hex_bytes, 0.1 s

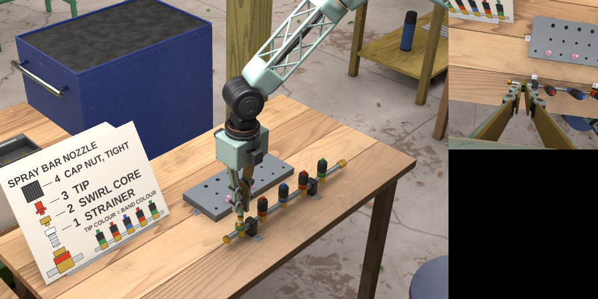R 48 1114 1345, 0 100 0, 72 0 69, 11. Base. Camera 1248, 0 57 82, 100 0 0

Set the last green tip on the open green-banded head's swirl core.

8007FE820800800800F44800800800
